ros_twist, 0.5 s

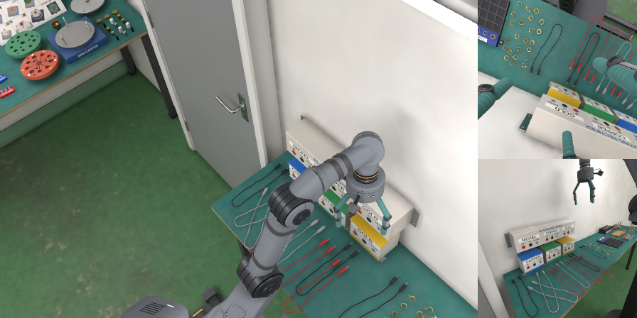R 43 -482 1224, -10 7 -99, 40 92 3, 128. Base. Camera -430 100 2564, 53 -27 -80, -60 -79 -14

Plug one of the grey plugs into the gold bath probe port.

twist: {linear: {x: 0.133, y: -0.055, z: -0.177}, angular: {x: -0.22, y: -0.07, z: -0.76}}
gripper: {position: 0.128}
cmd_vel: {linear: {x: 0.000, y: 0.000}, angular: {z: 0.000}}
